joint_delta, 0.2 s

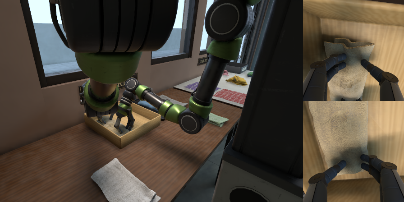R joints -3 4 103 41 -100 103, 484 -133 35, 0 0 -100, -1 -100 0, 34, tips 0 -26 145, 12 25 147, -12 25 147. L joints -27 43 43 38 -70 108, 636 -131 34, 0 0 -100, -2 -100 0, 34, tips 0 26 145, 12 -25 147, -12 -25 147. Torso joints 630. Base. Camera -102 370 546, 58 -71 -41, -76 -64 4

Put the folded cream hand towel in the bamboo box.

R499500498500502500500t500500501i500500500m500500500 L500503491502505496501t500500500i500499500m500499500 B500500500
